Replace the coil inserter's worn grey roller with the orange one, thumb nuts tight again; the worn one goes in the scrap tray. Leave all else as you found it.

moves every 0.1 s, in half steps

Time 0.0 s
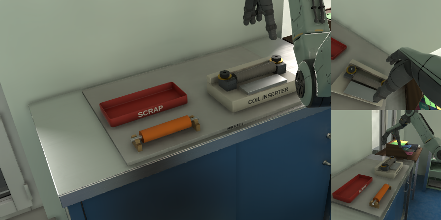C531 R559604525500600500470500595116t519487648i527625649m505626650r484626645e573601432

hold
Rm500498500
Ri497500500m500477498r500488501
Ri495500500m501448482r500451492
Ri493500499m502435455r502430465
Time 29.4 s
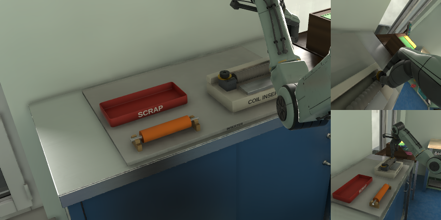C531 R575630536501600501561499579006t520538649i521573650m508553589r487548580e565618437

R498516500498414502500i500501500
R498516500498414502500
R498516500498416502500t499501500i500502500
R498516500498416502500
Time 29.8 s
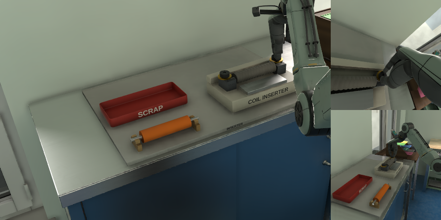C531 R575630536501600501502499600006t519538648i521573650m508553589r487548580e574621434

R498514500496416501500
R498514500496416499500
R498514500498414502500
R498514500498414502500i499502501
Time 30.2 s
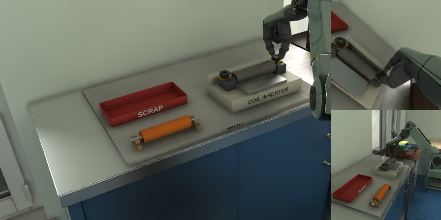C531 R575630536501600501442500581006t519538649i521573649m508553589r487548580e583616439

R498514500498418502500
R498514498498422502500
R498512498498428500500t501502500
R498502500498454500500i499502501
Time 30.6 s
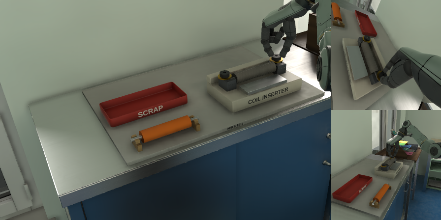C531 R575630536501600501408500540006t519538649i521573650m508553589r487548580e589603449

R498492500
R498492498498522502500
R498494498500556500500
R500498498500570500500t500499500i500499500
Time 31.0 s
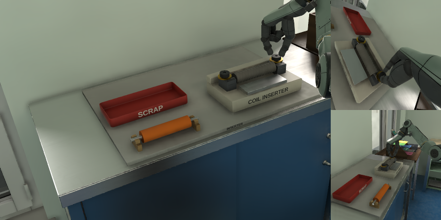C531 R575629536500600500421500561006t520540649i521575651m508553589r487548580e588606447

R500498500502578500500
R500500500500582500500
R498502500500582500500i500499499
R498500500500584500500
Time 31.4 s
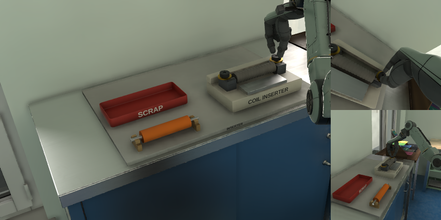C531 R575629536499600500472500596006t519539649i521574650m508553589r487548580e582617438

R498500500500584498500
R500500500500584498500
R500500500500584498500
R498500500498582498500
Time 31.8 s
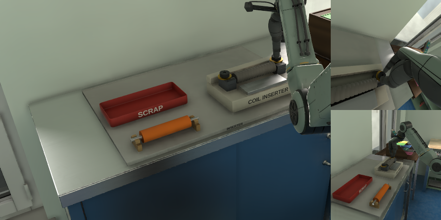C531 R575629536499600500537500593006t519539649i521573650m508553589r487548580e572621435

R498500502498582498500
R498500502498584498500
R498502500498584498500
R498500500498584498500
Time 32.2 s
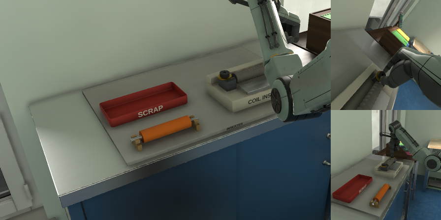C531 R575629536499600501585500552006t519539649i521573650m508553589r487548580e563615440

R500506500498566500500
R500518500498530500500
R500520500498488498500
R498516498498448500500i500501501
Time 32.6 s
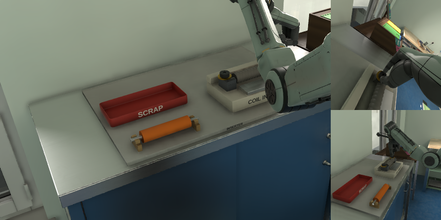C531 R575630536500600501591499542006t520538649i521573649m508553589r487548580e560610444

R498516500498424500500
R498516500498416500500i500501501
R498516500496414501500
R498516500496414501500i500502501
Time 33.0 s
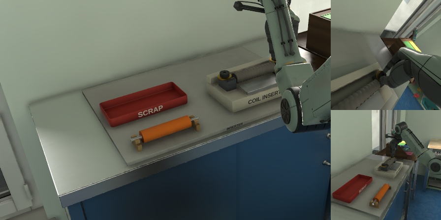C531 R575630536501600501548499587006t520538649i521573650m508553589r487548580e567619436

R498516500498412500500
R498516500498412502500t499501500
R498516500496414501500
R498518500496416501500
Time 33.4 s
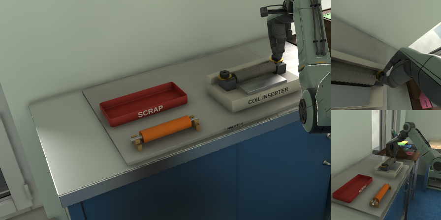C531 R575630536501600501486499599005t519539649i521573650m508553589r487548580e577621435

R498518500498416502500i500503500
R498518500498416502500
R498516500496414501500
R498516500496416499500t501501499
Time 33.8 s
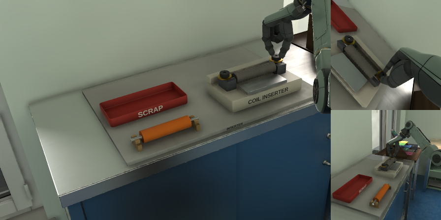C531 R575630536501600501430500571006t519539649i521573649m508553589r487548580e585613441

R498516500498422500500i499503501
R498514498498428502500i499503502
R498504498498452502500
R496492497i499504502
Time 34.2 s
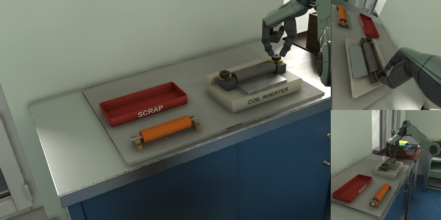C531 R575630536500600501407499537005t519539648i521573650m508553589r487548580e589601450

R496492497498496500500
hold
Rt500500501i500498499
hold
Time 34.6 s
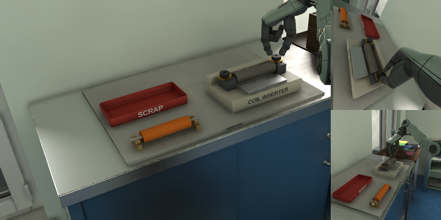C531 R575629536500600500407500536006t519539648i521575651m508553589r487548580e589600451

R500500500500502500500
R500500500500528500500
R500500500500558500500
R500500498500570500500
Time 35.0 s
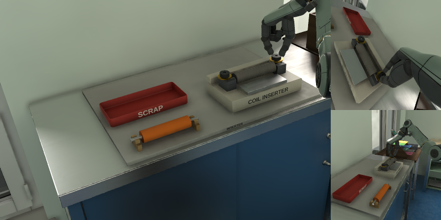C531 R575629536500600500421500561005t519539649i521574650m508553589r487548580e588606446

R498498498500576500500
R498500500500582500500
R500502500500584500500
R500502500500584498500
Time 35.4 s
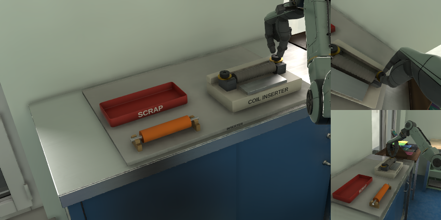C531 R575629536499600500473500596005t519539649i521574650m508553589r487548580e582617438

R498500500500584498500
R498500500500582498500
R500500500500584498500
R500502500498584498500
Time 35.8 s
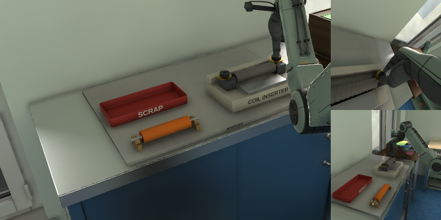C531 R575628536499600500529500596005t519539649i521574650m508553589r487548580e572621435

R498502502498584498500
R498500502498584498500
R498500500498584498500
R500500500498584498500
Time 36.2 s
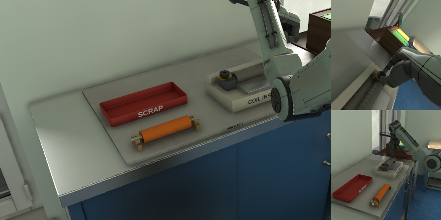C531 R575629536499600501585500552005t519539649i521574650m508553589r487548580e563614440

R500508500498564500500
R498518500498530500500
R500520500498488498500
R500516498498448500500
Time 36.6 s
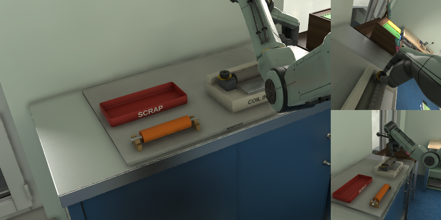C531 R575630536500600501591499543005t520539649i521573650m508553589r487548580e560610444

R500516500498424500500
R500516500498416500500
R498516500498412500500
R498516500498412500500t499500499
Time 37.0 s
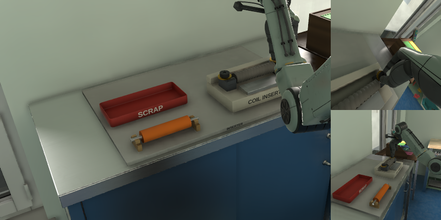C531 R575630536501600501548499588006t520539649i521574650m508553589r487548580e567620436

R498516500498416502500
R498516500498416502500
R498516500498416500500
R498514500496416499500
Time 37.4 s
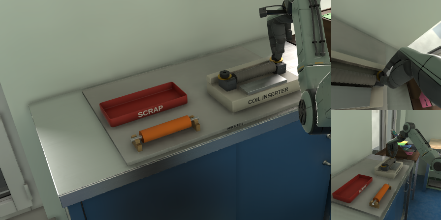C531 R575630536501600501487499599006t519538648i521573650m508553589r487548580e577621434

R498514500496416501500
R500514498498414502500
R500514498498414502500i500501500
R498514498498416502500t500500501
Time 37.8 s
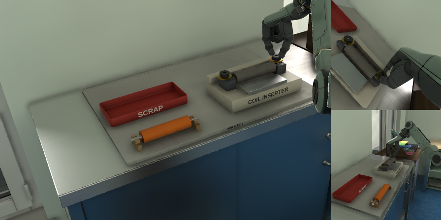C531 R575630536501600501430500572006t519538648i521573650m508553589r487548580e585613441

R498514498498422502500t500501501
R498514498498426500500
R498504498498450500500
R498492500t501501500
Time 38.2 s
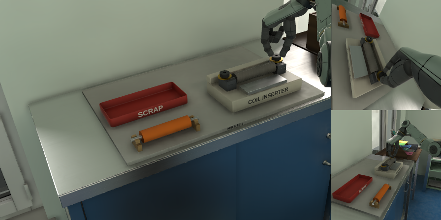C531 R575629536500600501407500536006t519538649i521574650m508553589r487548580e589601450

R498490500498520502500
R498494500500554500500t501501499
R501498496500570500500
R500498498500576500500
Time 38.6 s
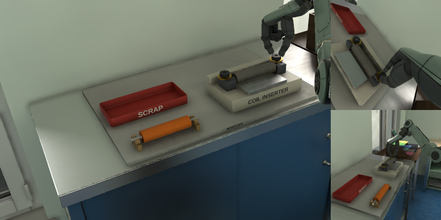C531 R575628536500600500429500571005t520539648i521574650m508553589r487548580e587609444

R500500500500580500500
R498502502500584500500
R498500500500584500500
R500500500500584498500
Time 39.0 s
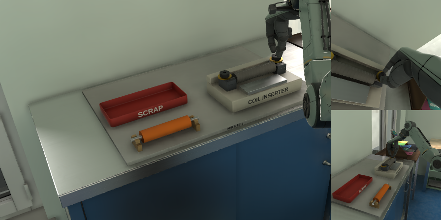C531 R575628536499600500486500599005t520539648i521574650m508553589r487548580e580619437

R500500500500584498500
R498500500500584498500
R498500500500584498500
R498502502498584498500
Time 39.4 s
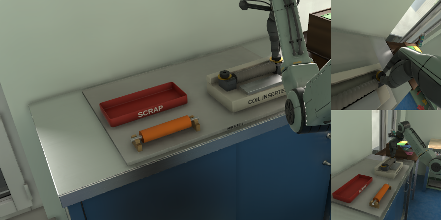C531 R575628536499600501542500591005t520539648i521574650m508553589r487548580e570620435

R498502502498584498500
R500500500498584498500
R500500500498584500500
R498504502498568500500
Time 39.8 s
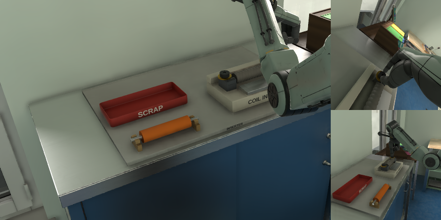C531 R575629536499600501591500541005t520539648i521574650m508553589r487548580e562612442

R498516502498534498500
R500520500498492498500
R500516498498452500500
R500514498498426500500
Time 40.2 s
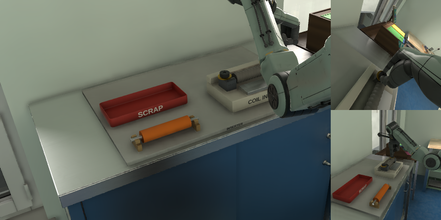C531 R575630536500600501584499554005t521539648i521574650m508553589r487548580e561613442

R500514498496416499500t498500501
R500514500496414499500
R498514500498414502500i500500501
R500514498498414502500t498499500
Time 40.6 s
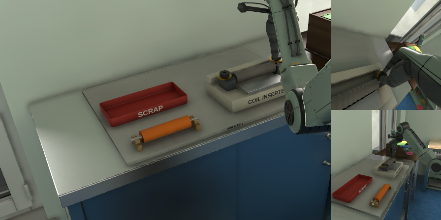C531 R575630536500600501535499594005t520539649i521574650m508553589r487548580e569620435

R500516500498416500500
R500516500498416502500
R498516498498416502500
R500516498498416502500i500501500
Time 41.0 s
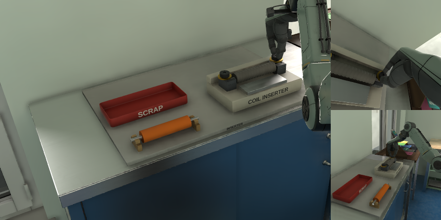C531 R575630536501600501481499598006t519538649i521573650m508553589r487548580e579620435

R500516500498414502500
R500516500498414502500
R500516498498416500500t500501499
R500516498498422500500
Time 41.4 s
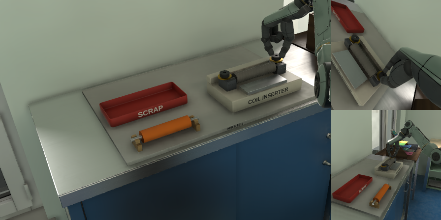C531 R575630536501600501426500567006t519538649i521573650m508553589r487548580e587611443

R500514500496426501500
R500506500496446501500
R498494498498476500500t500502500i500502500
R498490498
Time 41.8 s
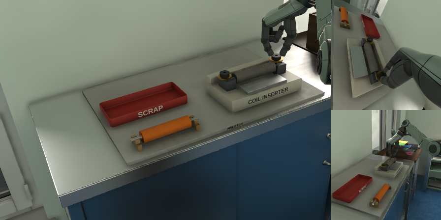C531 R575629536500600500406500535006t519539648i521574650m508553589r487548580e589600451

hold
Ri499500500
Rt501499500i500499500
Rt500499500
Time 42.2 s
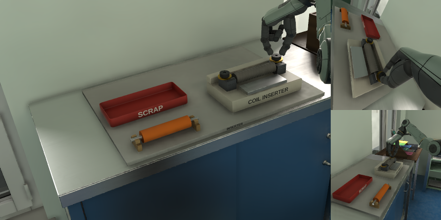C531 R575628536500600500406500535006t519539648i521574650m508553589r487548580e589600451

R500500500500522500500
R500498500500554500500
R500498498500570500500
R498500498502576500500
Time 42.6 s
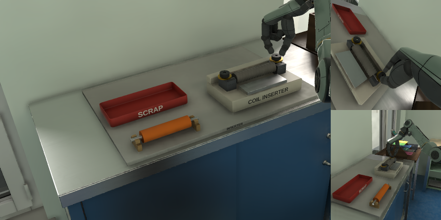C531 R575628536500600500428500570006t519539648i521574650m508553589r487548580e587609445

R498502500502580500500
R500502500500582500500
R500500500500584500500
R500500500500584498500
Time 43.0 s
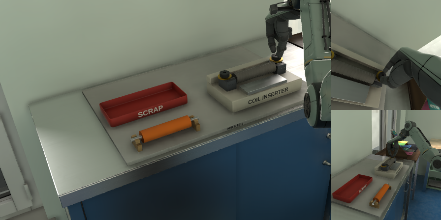C531 R575628536499600500485500599006t519539648i521574650m508553589r487548580e580619436

R498500500500584498500
R498500500500584498500
R500500502498584498500
R500500502498584498500
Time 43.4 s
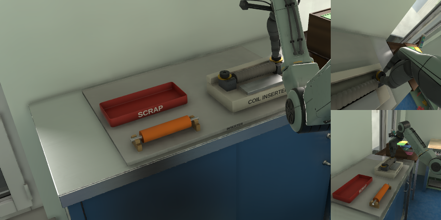C531 R575628536499600500548500588006t519539648i521574650m508553589r487548580e570620436

R498502500498584498500
R498502500498584498500
R498500502498584498500
R498504502498570500500
